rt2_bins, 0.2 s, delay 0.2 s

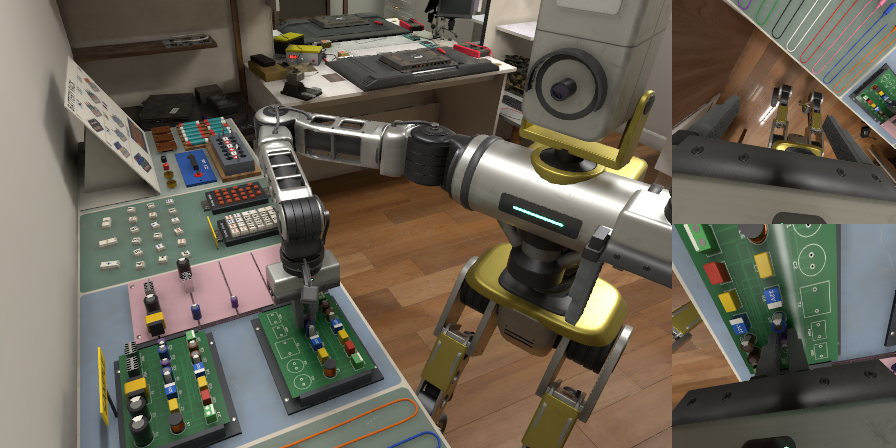R 334 -266 30, 0 0 -100, 91 -42 0, 11. L 361 180 327, 0 0 -100, 0 -100 0, 110. Base. Camera 742 162 639, -62 -54 -57, -66 75 0

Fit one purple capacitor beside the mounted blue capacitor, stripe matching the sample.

0 128 128 128 128 128 128 194 128 128 128 128 128 128 0 128 128 128
